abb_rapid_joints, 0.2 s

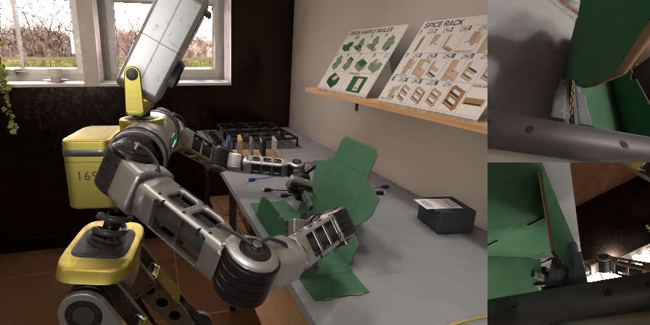R joints 64 43 -77 92 126 -64 120, 405 -45 61, -29 78 -55, -95 -18 25, 3. L joints 43 42 -42 67 129 -74 112, 515 175 53, 7 -95 -30, -93 -17 34, 2. Torso joints 348. Base. Camera 221 -887 511, 7 96 -28, 100 -7 1
T_ROB_R: MoveAbsJ [63.9,42.5,-76.9,92.3,125.8,-64.5,119.6], vmax, fine, tool0;
T_ROB_R: g_MoveTo 2.7;
T_ROB_L: MoveAbsJ [42.8,42.2,-42.4,66.7,128.6,-74.4,111.9], vmax, fine, tool0;
T_ROB_L: g_MoveTo 2.5;
Set_torso [348.0];
Set_base [0.0,0.0,0.0];

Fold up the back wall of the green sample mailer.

T_ROB_R: MoveAbsJ [65.0,34.7,-78.1,77.7,132.1,-75.4,124.1], vmax, fine, tool0;
T_ROB_R: g_MoveTo 0.1;
T_ROB_L: MoveAbsJ [42.3,42.1,-42.2,67.2,128.4,-74.0,110.7], vmax, fine, tool0;
T_ROB_L: g_MoveTo 0.0;
Set_base [-0.1,0.0,0.0];
